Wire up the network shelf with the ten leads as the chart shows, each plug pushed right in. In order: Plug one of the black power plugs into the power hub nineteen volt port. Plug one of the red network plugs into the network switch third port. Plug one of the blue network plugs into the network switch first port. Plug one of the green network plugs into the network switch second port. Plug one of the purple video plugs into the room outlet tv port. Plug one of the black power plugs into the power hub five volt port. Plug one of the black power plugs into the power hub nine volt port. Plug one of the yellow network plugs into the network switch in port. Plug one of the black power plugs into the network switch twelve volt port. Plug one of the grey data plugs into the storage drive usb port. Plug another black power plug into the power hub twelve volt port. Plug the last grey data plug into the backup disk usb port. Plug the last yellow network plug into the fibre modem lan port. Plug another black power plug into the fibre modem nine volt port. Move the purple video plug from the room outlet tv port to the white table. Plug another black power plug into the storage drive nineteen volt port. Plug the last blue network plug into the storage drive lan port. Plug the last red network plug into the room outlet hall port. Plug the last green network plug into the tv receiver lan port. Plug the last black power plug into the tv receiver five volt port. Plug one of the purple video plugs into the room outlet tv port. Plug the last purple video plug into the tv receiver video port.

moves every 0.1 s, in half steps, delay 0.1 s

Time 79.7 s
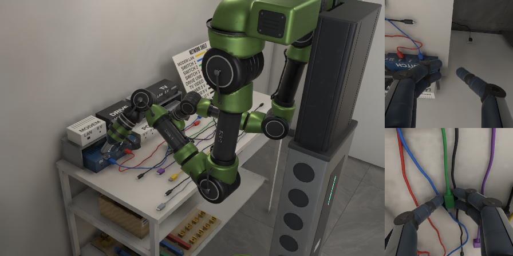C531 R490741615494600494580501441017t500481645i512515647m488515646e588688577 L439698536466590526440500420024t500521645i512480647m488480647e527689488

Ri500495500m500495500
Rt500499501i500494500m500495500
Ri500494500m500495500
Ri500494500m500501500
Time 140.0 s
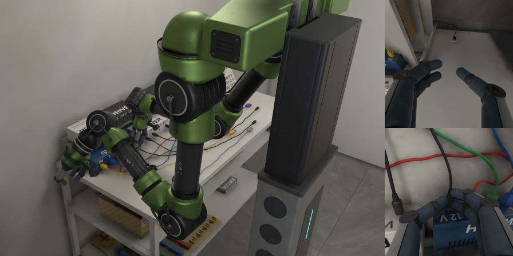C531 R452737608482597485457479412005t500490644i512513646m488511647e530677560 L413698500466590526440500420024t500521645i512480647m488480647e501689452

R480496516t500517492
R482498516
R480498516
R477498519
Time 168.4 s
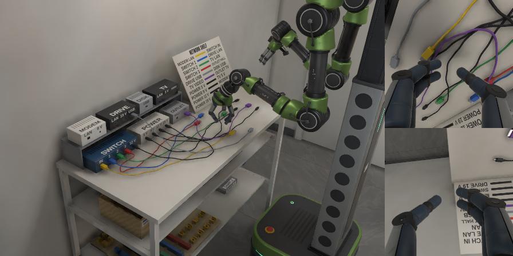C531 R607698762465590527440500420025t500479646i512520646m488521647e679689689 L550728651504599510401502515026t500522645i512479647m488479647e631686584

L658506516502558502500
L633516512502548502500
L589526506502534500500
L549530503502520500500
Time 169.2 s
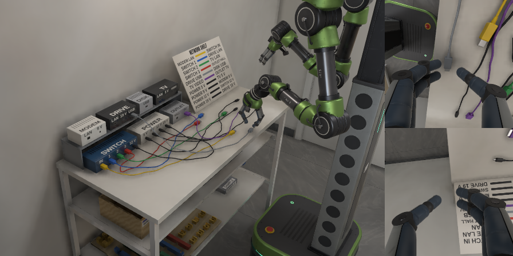C531 R607698762465590527440500420025t500479646i512520646m488521647e679689689 L578733654505600509413500549026t500522645i512479647m488479647e634680566

hold
L502514500498502500500
L502530500496502501500
L502540502
L502542500
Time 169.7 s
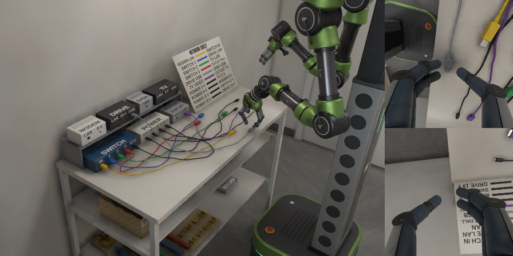C531 R607698762465590527440500420025t500479646i512520646m488521647e679689689 L578735654505600508413500550026t500522645i512479647m488479647e633681567

L502538500
L500532498t500496500i500504500m500504500
L500522498i500505500m500505500
Lt500496500i500505500m500505500
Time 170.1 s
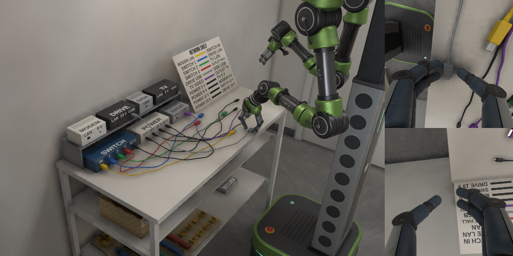C531 R607698762465590527440500420025t500479646i512520646m488521647e679689689 L578741654504600507413500550022t500520645i512481646m488481647e633681567

Lt500496500i500505500m500505500
Lt500496500m500505500
Lt500496500m500506499
Lt500501500i500504500m500500499
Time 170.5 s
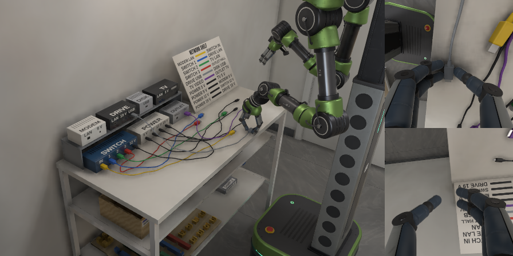C531 R607698762465590527440500420025t500479646i512520646m488521647e679689689 L578741654504600507413500550015t500516645i512483646m488485647e633681567

Li500504500
hold
hold
Lt500494498i500503499m500505499
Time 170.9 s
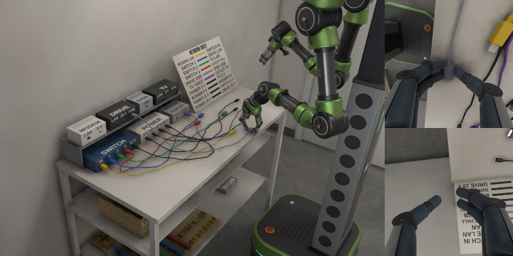C531 R607698762465590527440500420025t500479646i512520646m488521647e679689689 L578741654504600507413500550015t500517645i512485646m488485646e633681567

Lt500488495i500507497m500509497
L500504500t500483493i500512496m500513495
L500490500
L498474500502496500500t500487494m500513495
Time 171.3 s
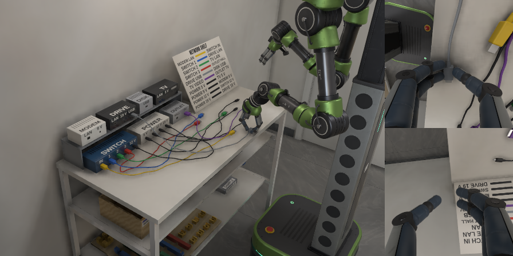C531 R607698762465590527440500420025t500479646i512520646m488521647e679689689 L578742654504600507413501550010t500513644i512486645m488486646e633681567

L486446497502490500500t500489495i500508497m500511496
L468426495500480500500t500492497i500506498m500509497
L428426492500468498500
L388438489500456498500
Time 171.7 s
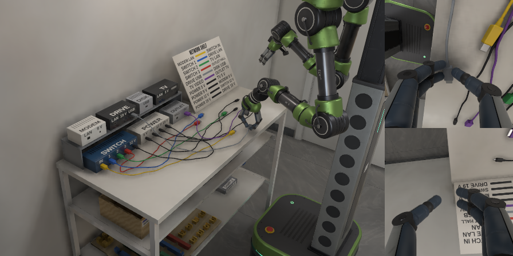C531 R607698762465590527440500420025t500479646i512520646m488521647e679689689 L575734654504600508410500544010t500513644i512487646m488486646e634682570

L358452486500448498500t500491496i500507497
L343458485498444498500
L340462484498442498500t500489496i500508497m500511496
L338462482498442498500t500487495i500510496m500512495
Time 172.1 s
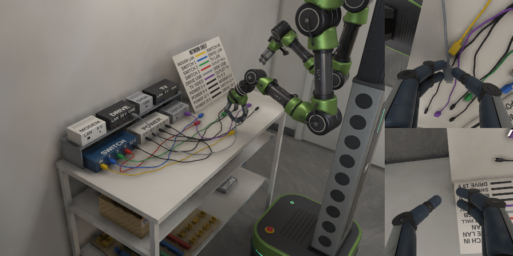C531 R607698762465590527440500420025t500479646i512520646m488521647e679689689 L554726652504600509402502519010t500513644i512487646m488486646e628687587

L338462482500442498500t500487494m500513495
L338460482500442500500
L338460482498442500500t500487494
L338460483498442500500
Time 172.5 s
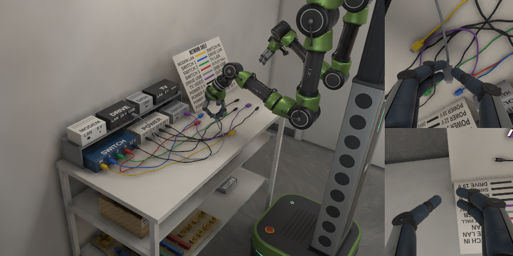C531 R607698762465590527440500420025t500479646i512520646m488521647e679689689 L528720649502599510401504488009t500512643i512487646m488486646e611689602

L338460483498442498500
L338460483500442498500
L338460483500442498500
L340460484500442500500
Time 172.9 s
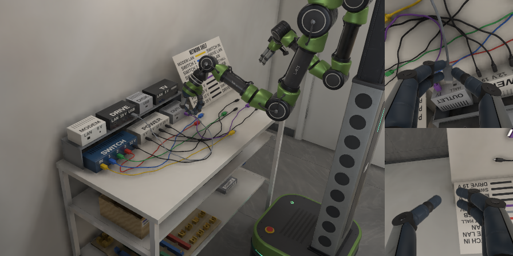C531 R607698762465590527440500420025t500479646i512520646m488521647e679689689 L503715647501599511410505457009t500512643i512487646m488486646e588684612

L342460484500444500500
L347466488498446500500
L373484500500458500500
L401502512500470500500
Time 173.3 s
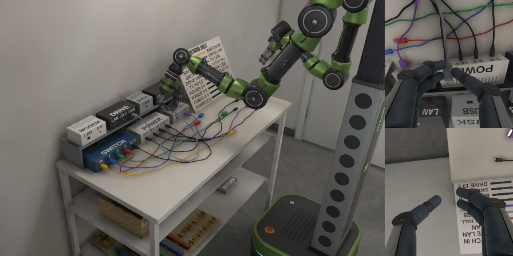C531 R607698762465590527440500420025t500479646i512520646m488521647e679689689 L477710644499599511427507432009t500512643i512487646m488486646e566673619

L436514518500484502500
L463514518
L483510512500496502500
Lt500489496i500509497m500511496
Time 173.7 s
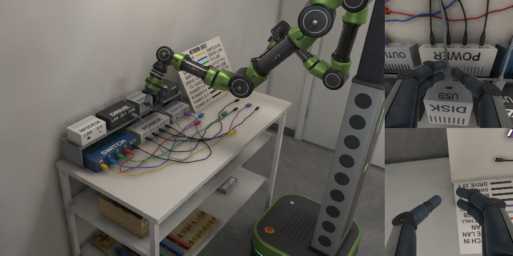C531 R607698762465590527440500420025t500479646i512520646m488521647e679689689 L467712647498599510434506426009t500512643i512487646m488486646e559667622

Lt500492497i500507498m500509497
hold
L502498500
hold
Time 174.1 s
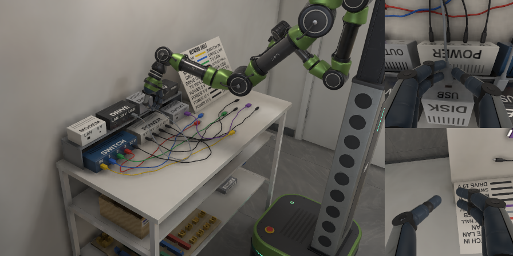C531 R607698762465590527440500420025t500479646i512520646m488521647e679689689 L466712647498599510434506425010t500513644i512487646m488485647e558667622

hold
L498498500498506498500
L496496501499512494500
L493496503498516489500
L491496502500516490500
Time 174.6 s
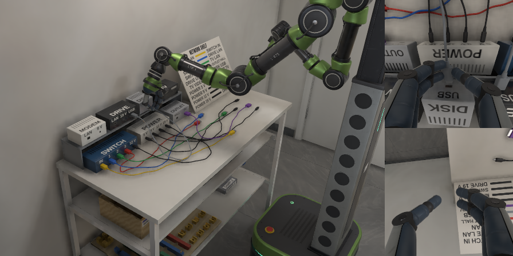C531 R607698762465590527440500420025t500479646i512520646m488521647e679689689 L465712648501600510431508428010t500513644i512487646m488485647e557665623

L491496504500512492500
L491498504
L490498508
L490498508
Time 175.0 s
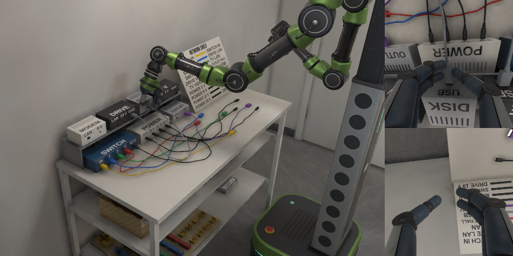C531 R607698762465590527440500420025t500479646i512520646m488521647e679689689 L463712648505599510428510432010t500513644i512487646m488485647e554662623

L492498508
L490496510
L487498511t500490496i500509497m500511496
L485498513t500488495i500510496m500512495
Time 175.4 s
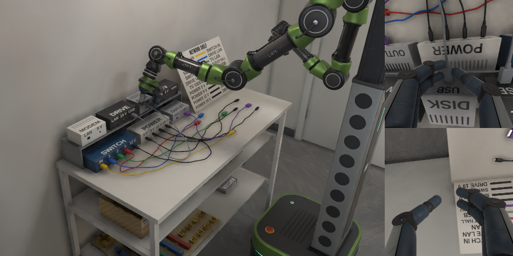C531 R607698761465590527440500420025t500479646i512520646m488521647e679689689 L462712649506599509427510432010t500513644i512487646m488485647e552660624

L483498512t500487494i500511495m500514494
L482496514
L482498514m500514495
L482496514
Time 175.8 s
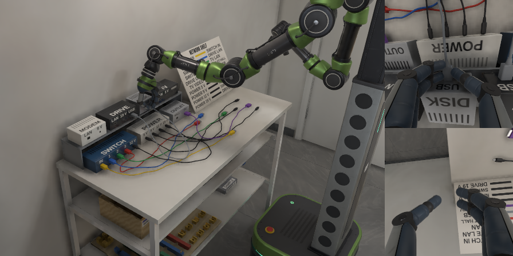C531 R607698762465590527440500420025t500479646i512520646m488521647e679689689 L461712650506599509428511432009t500512643i512486646m488485647e550658625

L480496518
L475496519
L498502502500500500500
L500500502502500502500
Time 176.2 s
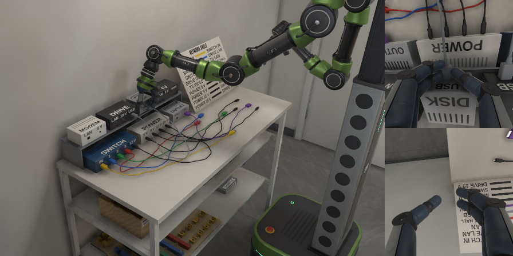C531 R608698761464589527440500420025t500479646i512520646m488521647e679689689 L461712650507599508427511432009t500511643i512485646m488484647e549657626

L500500502
hold
hold
hold
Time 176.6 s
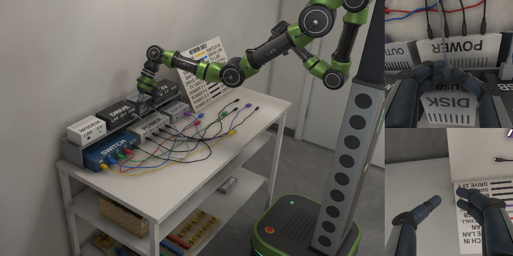C531 R607698762465590527440500420025t500479646i512520646m488521647e679689689 L461712650507599509427511433009t500511643i512486646m488485647e550659625

L499496506501498504500
L499496504t500491497i500510497m500512496
Lt500500499i500502499m500504498
L502494502t500508502i500495501m500496500
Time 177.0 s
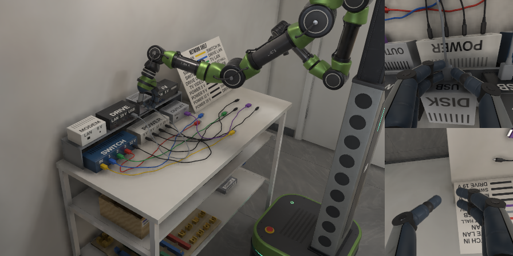C531 R607698762465590527440500420025t500479646i512520646m488521647e679689689 L461712650506599509427510432009t500512643i512486646m488485647e551659625

L504482499502502502500t500510502i500493501m500495500
L515468497502506502500t500510502i500493501m500495500
L547456502502516502500t500505501i500495500
L586456511502528502500t500501500i500499500m500499500
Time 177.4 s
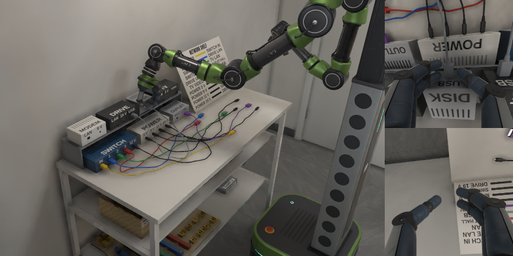C531 R607698762465590527440500420025t500479646i512520646m488521647e679689689 L463709650505599509425510434026t500523645i512479647m488479647e553662624

L623470528502540502500t500499500i500501500
L648486544502548502500m500501500
L662502553502552502500t500499500
L670508557502554502500
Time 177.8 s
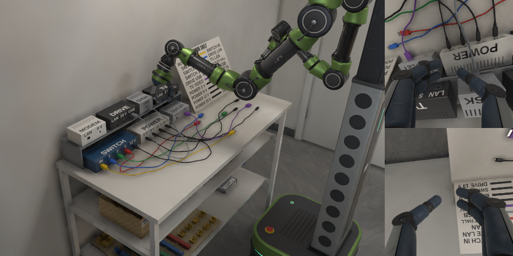C531 R607698762465590527440500420025t500479646i512520646m488521647e679689689 L483705656505599509412508453025t500522645i512480647m488480647e570674622

L671512560503556503500
L671512558503556503500
L671512560503556503500
L671510558503554503500
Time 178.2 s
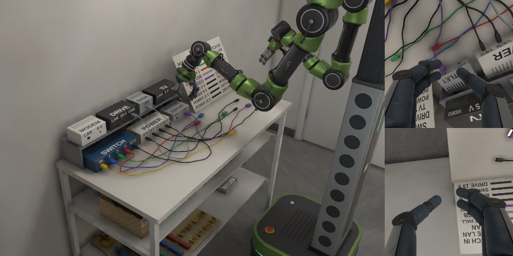C531 R607698762465590527440500420025t500479646i512520646m488521647e679689689 L509707666505599509402506481024t500521645i512480647m488480647e589683618

L671510560503554503500
L669512559503554503500
L671512560503554503500
L669512559503554503500
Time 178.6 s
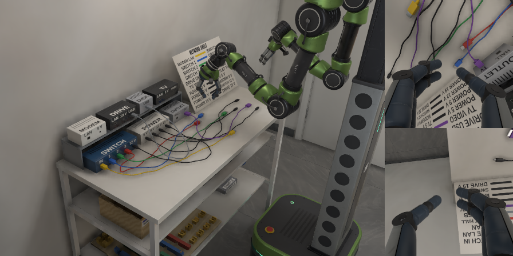C531 R607698762465590527440500420025t500479646i512520646m488521647e679689689 L535709676505600509401504510024t500521645i512480647m488480647e604687611

L670512557503554503500
L670512557503556503500
L671512558503556503500
L669512559503554503500
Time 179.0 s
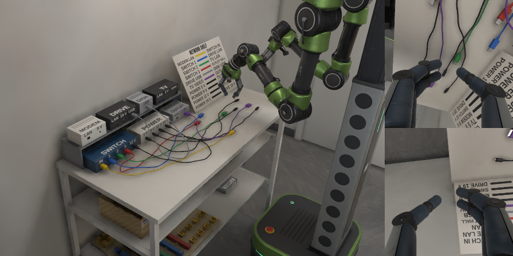C531 R607698762465590527440500420025t500479646i512520646m488521647e679689689 L561711685505600508408501539024t500521645i512480647m488480647e612689604

L660512555503552503500
L645512549502546500500
L614510538502536500500
L582510527502526500500
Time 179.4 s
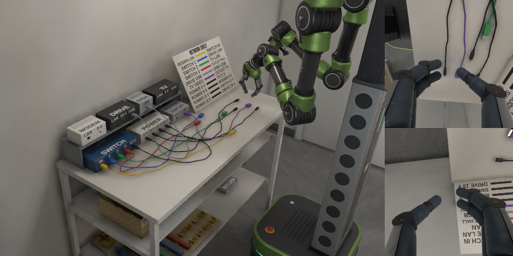C531 R607698762465590527440500420025t500479646i512520646m488521647e679689689 L584712693505600508421499561024t500521645i512480647m488480647e614689601

L548508515
L525504508500508498500
hold
hold
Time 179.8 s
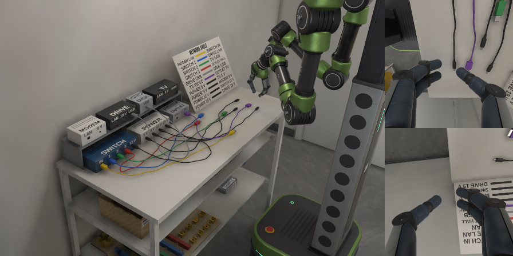C531 R607698762465590527440500420025t500479646i512520646m488521647e679689689 L590713696505600508425499566024t500521645i512480647m488480647e614689600

hold
hold
B500501501
B500507501
B501519501
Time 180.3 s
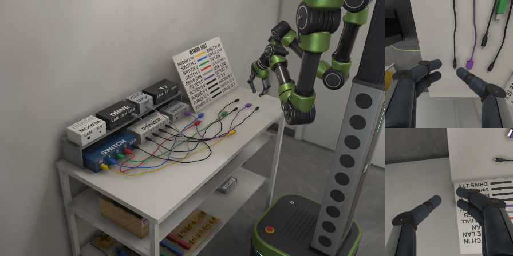C531 R607698762465590527440500420025t500479646i512520646m488521647e679689689 L590713696506600508425499566024t500521645i512480647m488480647e614689600

B501532501
B502544502
B502554503
B503561503
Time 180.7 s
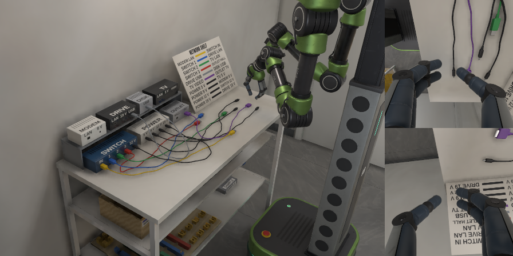C531 R597698750464590526440500420025t500479646i512520646m488521647e666689675 L580713684506600507425499566024t500521645i512480647m488480647e603689586

B503564503
B503563503
B502559503
B502552503
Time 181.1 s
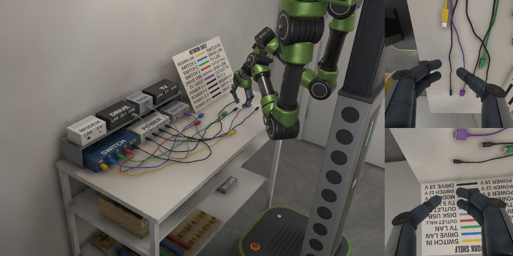C531 R580698731464590526441500419025t500479646i512520646m488521647e653689659 L564713664506600508424499565024t500521645i512480647m488480647e590689570

B502543502
B501532502
B501519501
hold
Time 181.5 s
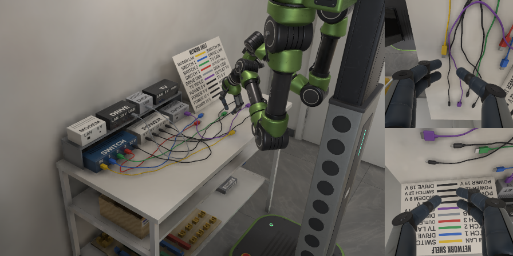C531 R566698714464590526442501419025t500479646i512520646m488521647e640689643 L551713648506599508424499564024t500521645i512480647m488480647e577689553

hold
hold
hold
hold
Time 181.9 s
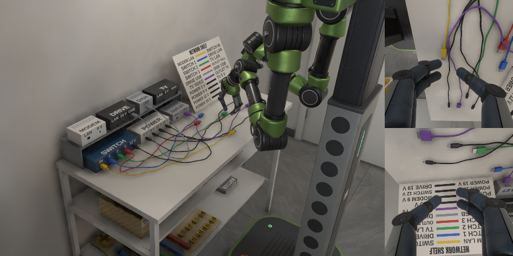C531 R567698715464590526441500419025t500479646i512520646m488521647e640689643 L551713649506600507424499565024t500521645i512480647m488480647e577689553

hold
hold
hold
hold
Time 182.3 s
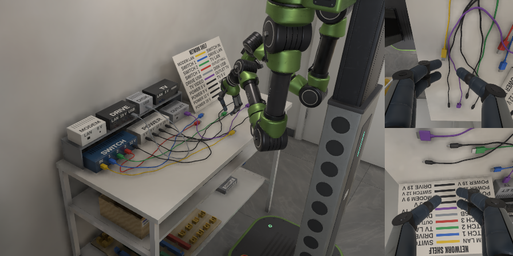C531 R566698714464590526442500419025t500479646i512520646m488521647e640689643 L551713648506600508424499564024t500521645i512480647m488480647e577689553

L506510499
L508528500500502500500
L516560500498504502500
L520586501
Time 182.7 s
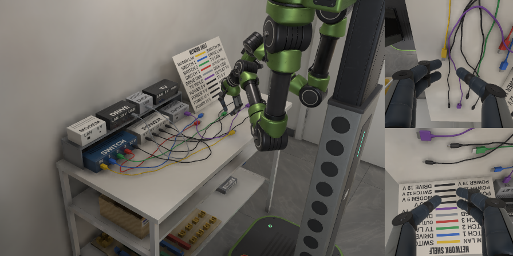C531 R566698714464590526442500419025t500479646i512520646m488521647e640689643 L552716648506600507424500565024t500521645i512480647m488480647e577689552

L521592499498504502500
L515582499
L509560498
L504538499
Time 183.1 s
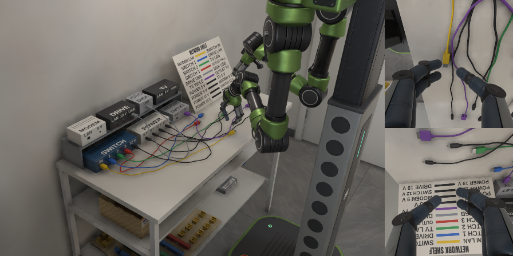C531 R566698714464590526442500419025t500479646i512520646m488521647e640689643 L554728648505600506425500566024t500521645i512480647m488480647e578689550

L502520498
hold
hold
hold
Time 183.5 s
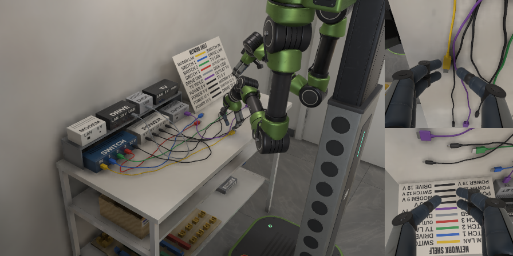C531 R566698714464590526442500419025t500479646i512520646m488521647e640689643 L555733648505600506425500566024t500521645i512480647m488480647e578689549

hold
L503512497500502500500
L503526495500504500500
L503538495
L503542495
